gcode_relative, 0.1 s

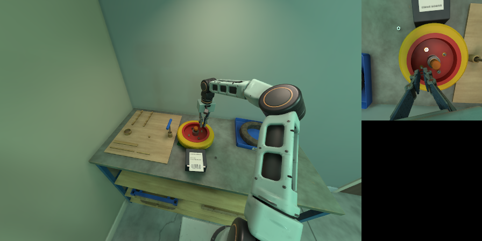R 621 119 1041, 1 0 -100, -30 95 0, 12. Base. Camera 2 151 1594, 74 14 -65, 19 -98 0

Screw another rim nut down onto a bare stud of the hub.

G91 G1 X-0.1 Y-0.8 Z-10.3 A0.0 B0.0 C0.0 S0.0
